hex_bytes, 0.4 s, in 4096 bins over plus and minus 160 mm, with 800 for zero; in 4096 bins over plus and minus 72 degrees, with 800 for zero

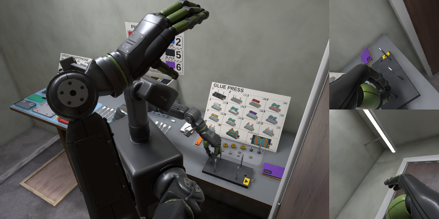R 27 150 440, 72 39 57, 33 -92 22, 96, tips 15 -12 123, 21 106 124, 4 106 125, -13 107 122, -28 104 102. L 190 844 849, 2 100 -1, -87 2 49, 0, tips 15 -41 125, 24 -55 125, 6 -54 126, -10 -41 62, -21 -39 57. Base. Camera 920, -2 55 83, 100 4 0

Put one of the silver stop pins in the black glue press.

8027FF7FC80080080000080080080080080080080080080080080080080080080080E81E86C8167F5801FFF800800800800800800800800800800800800800800800800800800
